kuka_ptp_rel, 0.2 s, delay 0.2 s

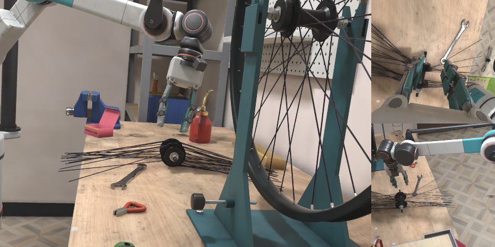R joints -16 42 103 -15 94 -115, 758 144 125, 0 -27 -96, -76 -63 18, 48. Torso joints 18. Camera 1303 -673 275, -52 84 -15, 84 54 10

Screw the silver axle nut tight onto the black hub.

PTP_REL {A1 -0.17, A2 -1.34, A3 -0.75, A4 0.02, A5 0.05, A6 0.16}
